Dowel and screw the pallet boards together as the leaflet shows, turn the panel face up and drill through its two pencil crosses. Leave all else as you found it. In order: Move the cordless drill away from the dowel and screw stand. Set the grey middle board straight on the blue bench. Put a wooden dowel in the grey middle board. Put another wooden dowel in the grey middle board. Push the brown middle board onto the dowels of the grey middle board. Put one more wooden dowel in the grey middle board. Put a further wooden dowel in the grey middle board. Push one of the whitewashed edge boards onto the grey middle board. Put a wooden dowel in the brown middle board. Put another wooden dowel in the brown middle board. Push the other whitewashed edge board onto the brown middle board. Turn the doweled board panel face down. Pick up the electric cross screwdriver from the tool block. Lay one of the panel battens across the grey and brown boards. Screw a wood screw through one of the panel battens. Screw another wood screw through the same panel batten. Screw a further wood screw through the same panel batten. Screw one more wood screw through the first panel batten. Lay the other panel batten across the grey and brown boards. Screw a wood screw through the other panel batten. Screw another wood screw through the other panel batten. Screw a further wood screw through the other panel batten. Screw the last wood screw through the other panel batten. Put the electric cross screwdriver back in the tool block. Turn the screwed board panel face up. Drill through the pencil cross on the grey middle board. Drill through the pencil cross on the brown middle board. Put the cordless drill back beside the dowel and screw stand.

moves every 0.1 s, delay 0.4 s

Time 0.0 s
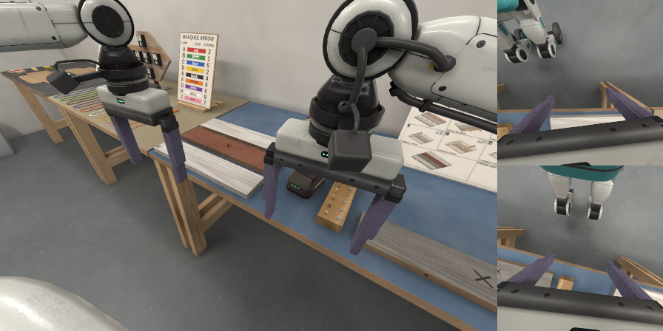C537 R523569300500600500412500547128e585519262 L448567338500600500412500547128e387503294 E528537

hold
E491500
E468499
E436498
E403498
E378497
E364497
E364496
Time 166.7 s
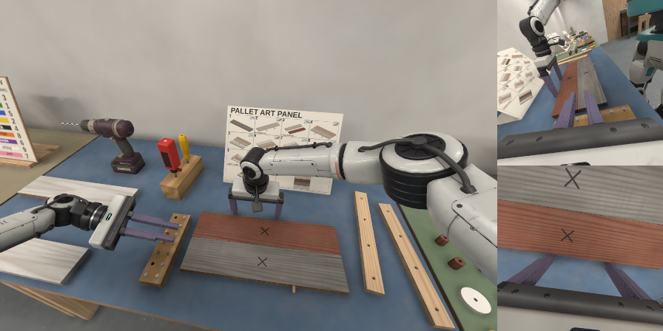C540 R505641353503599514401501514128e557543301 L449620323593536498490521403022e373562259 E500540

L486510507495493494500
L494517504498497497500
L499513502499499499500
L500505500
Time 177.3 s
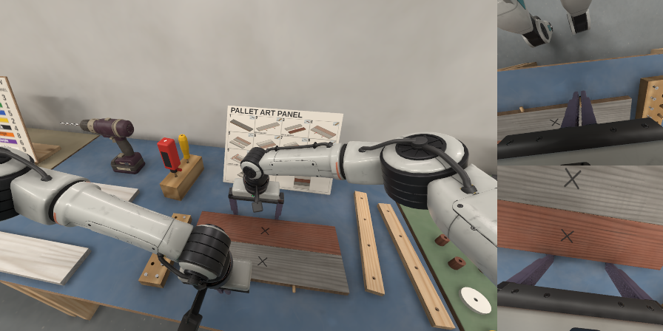C540 R505641353503599514401501514128e557543301 L484635296502599514401500513006e412545297 E500540

L500505500
L500503499
L500501498
L499499494
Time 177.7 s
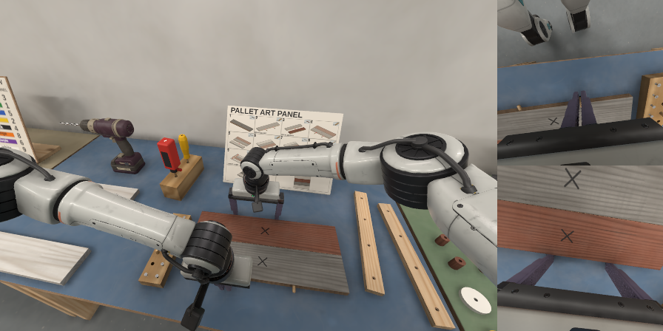C540 R505641352503599514401501514128e557543301 L484636297502599514401500513006e413545297 E500540

L499499491
L499502495
L500506498
L500508500
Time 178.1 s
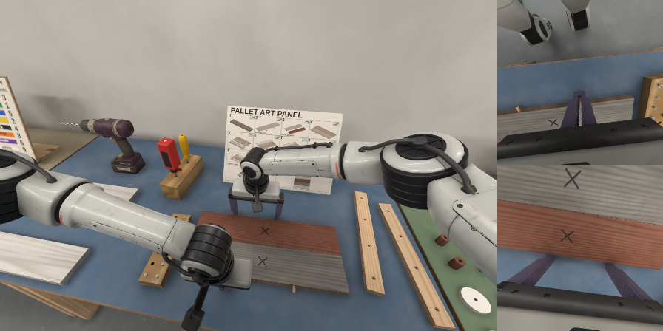C540 R505641352503599514401501514128e557543301 L484638297502599514401500513006e413546297 E500540

L500508500
hold
L500501501
L500500502
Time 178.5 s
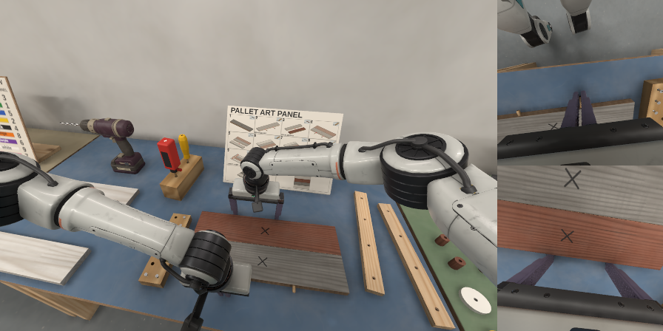C540 R505641353503599514401501514128e557543301 L484639295502599514401500513006e413547297 E500540

L500500504
L501500505
R499500499 L501500505
R499500498 L501500504
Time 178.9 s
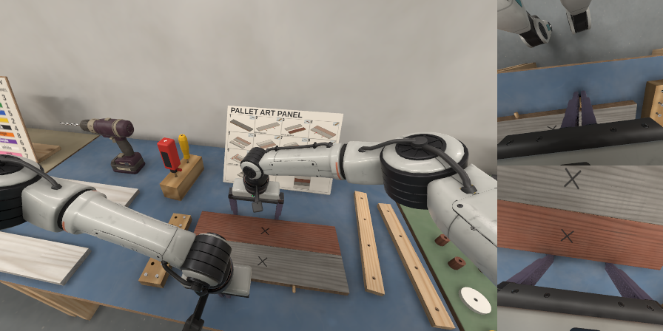C540 R505641353503599514401501514128e557543301 L484641295502599514401500513006e413548297 E500540

R499500497499499500500 L500500504501500500500
R499501495 L500501506
R498501494 L500501507
R498501494498499500500
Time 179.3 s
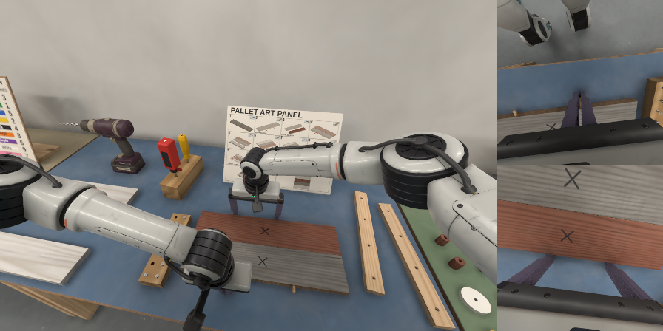C540 R505641352503599514401501514128e557543301 L484641297502599514401500513006e413548297 E500540

hold
hold
hold
L500502504502499500510
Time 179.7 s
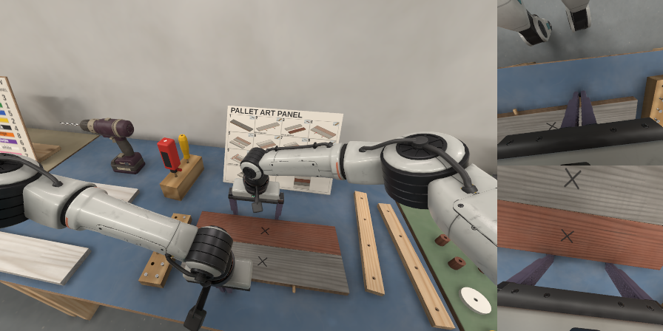C540 R505641352503599514401501514128e557543301 L484641298502599514401500514006e413547297 E500540

R499501496499499500500 L500501503501499500509
R499501497 L499501502
R499501498 L499501500500500500500
L499501494496500500500
L499501492493500501500
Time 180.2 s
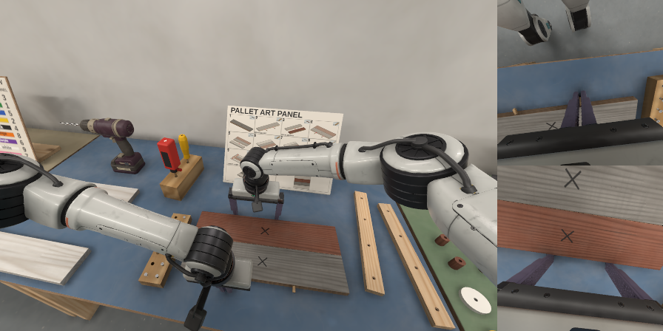C540 R505641352503599514401501514128e557543301 L484641298502599514401500513006e413548297 E500540

L498501491492500501500
L499500491492500501500
hold
L500500498
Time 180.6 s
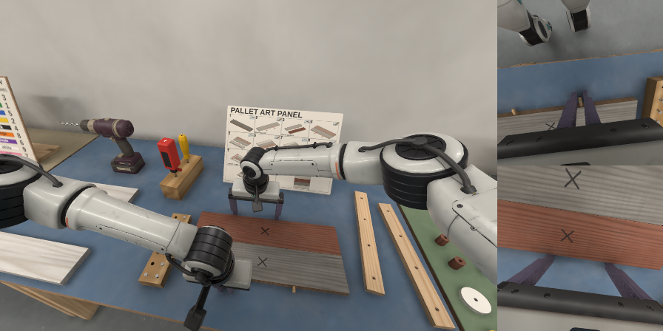C540 R505641352503599513401501514128e557543301 L484641297502599513401500513015e413548297 E500540

hold
L499500500499500500485
hold
L500500500500500500500
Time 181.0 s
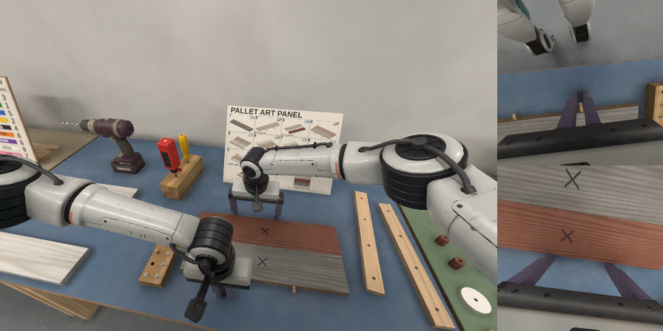C540 R505641352503599513401501514128e557543301 L484641294500600502401500513015e413548297 E500540

hold
L500500500
hold
hold
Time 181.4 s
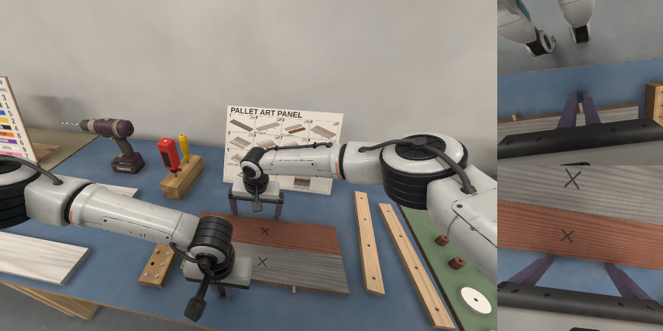C540 R505641352503599513401501514128e557543301 L483641294500600501401500513015e413548297 E500540

hold
hold
hold
R499501498500499500500 L500500502
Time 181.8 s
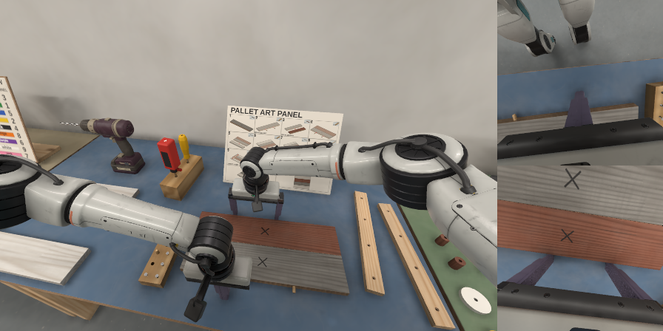C540 R505641352503599513401501514128e557543301 L483641294500600501401500513000e413548297 E500540

R499501496 L501500505501500500500
R499501494499498500500 L501500507
R499501492498497500500 L502500511502500499500
R498502490497497500500 L502501514503500499500
R498502488497496500500 L502501515
R497503486496495500500 L502501517504500500500
R497503484 L502501520
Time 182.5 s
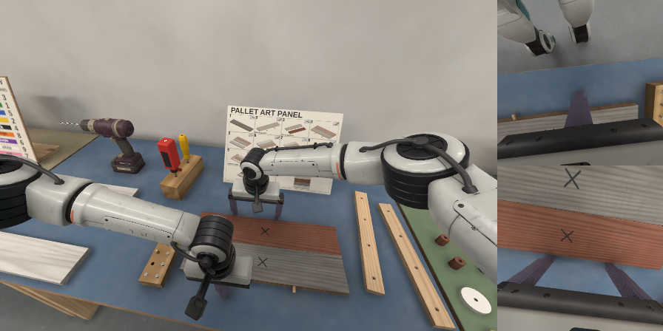C540 R505641352503599514401501514128e558543301 L483641294500600501401500513000e413548297 E500540

R496504482495494500500 L503501522505499499500
R496505480494493501500 L503501524506499499500
R495505479 L502501524
hold
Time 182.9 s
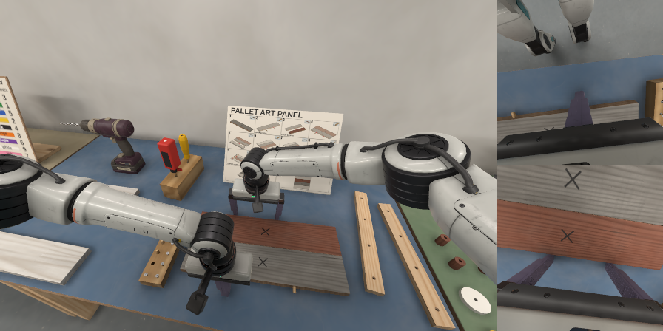C540 R505641352503599513401501514128e558543301 L484641296500600500401500514000e413548297 E500540

L502501523
R493506479494492500500
hold
R493505479
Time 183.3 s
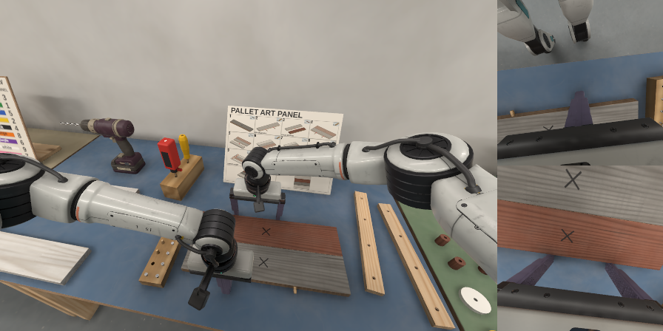C540 R506640352502599513401501514128e559543302 L484641297500600500401500514000e414548297 E500540

R493505482495493500500 L502500519
R494504487496494500500 L501500512505499499500
R495502493497496500500 L500499504503499499500
R496501499499498500500e495499500 L499499496502499500500
R497495502500499500500e497495500 L499492493501500500500
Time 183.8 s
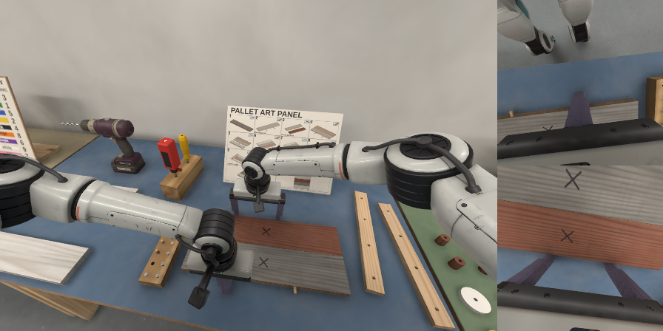C540 R506640352503599513401501514128e559543301 L484642297500600500401500514000e414548297 E500540

R499486502e502490500 L499480494
R501478501 L492475500500498500540
R501475500 L480478503500495501540
R500473501 L468483505501493501540
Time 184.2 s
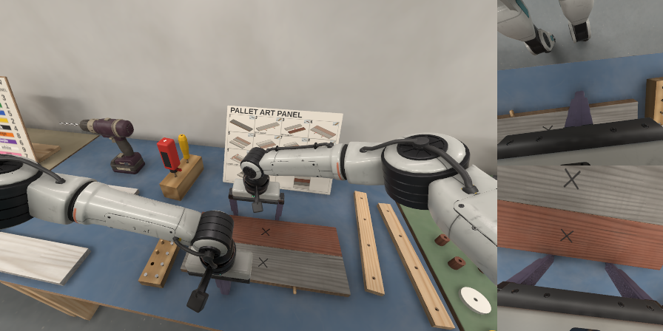C540 R505641352503599513401501514128e557543301 L484641297500600501401500513000e413548297 E500540

R499470500 L457488507501491502540
R500475500 L450491509500489503540
R500488500e502496500 L449492509500489503540e461488474
Re498497500 L449492509501489503540e464489473
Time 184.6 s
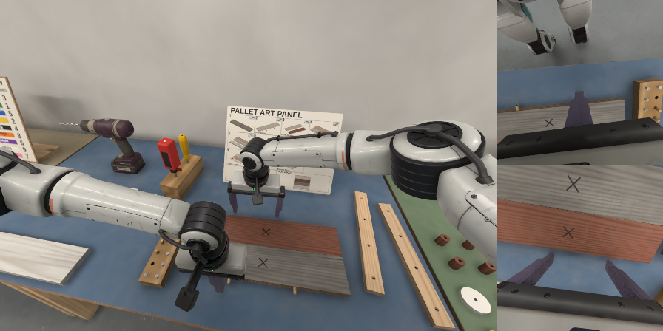C540 R505633352503599514401501514128e559538302 L479632296499600501400499510004e408542296 E500540

L449492510500488503540e466490470
L449492511500488503523
L449493513500488503500
L449494514500488503500
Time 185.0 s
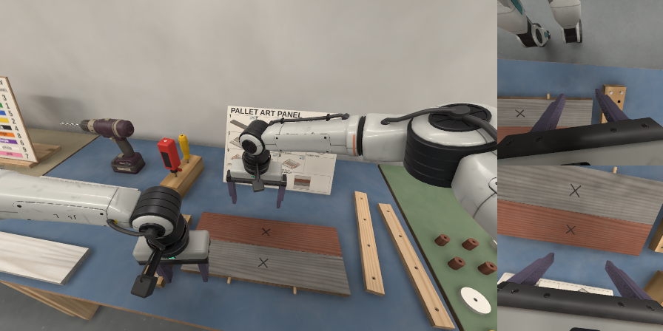C540 R505623352503599514401501513128e561533302 L461628299497600502400497496075e390538286 E500540

L449494515500488504500
L450495516500488504500
L451496517500488504500
L450496517500488504500
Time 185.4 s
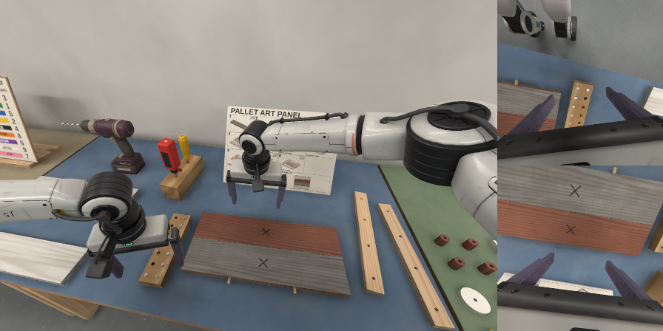C540 R505623352503599513401501513128e560532302 L436624304493600502403493476128e376535272 E500540

L451497518500487503500
L451498518500487504500e498497495
L451498518501487504500
L451497518502486504500
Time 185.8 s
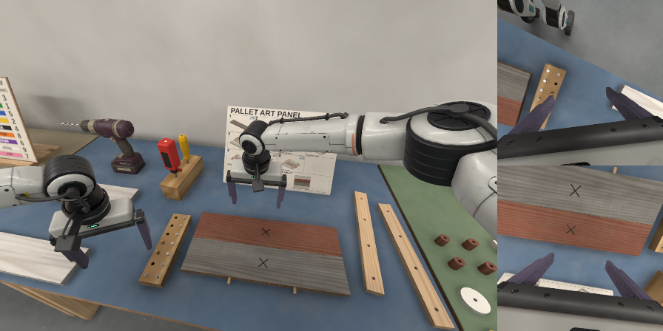C540 R505623352503599513401501513128e560532301 L416622310488599500409489461128e370534262 E500540

R500500500 L449498516502486504500
L449499514503486504500
L449499513504486504500
L449498511505485503500
